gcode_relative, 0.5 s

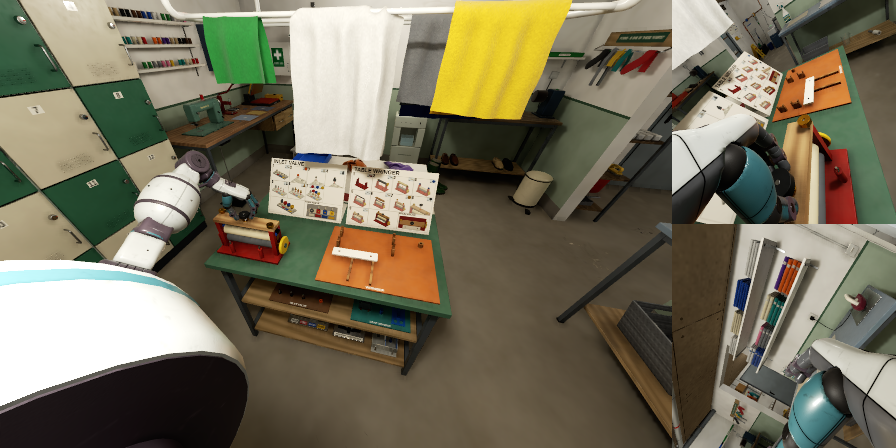R 397 -561 411, 91 39 15, 39 -92 4, 119, tips 21 -14 152, 30 130 154, 6 130 155. L 490 807 196, 0 2 -100, -81 59 1, 34, tips 21 -32 153, 30 -87 154, 6 -86 154. Base. Head 37 39. Camera 133 53 750, 62 47 -63, 61 -79 0

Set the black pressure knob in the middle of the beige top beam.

T2 G91 G1 X0.5 Y0.0 Z-0.7 A0.1 B-0.2 C13.6 S38.1
T2 M100 (thumb) 0.6 9.4 1.3
T2 M100 (index) 0.2 -7.5 1.1
T2 M100 (middle) 0.0 -6.2 1.2
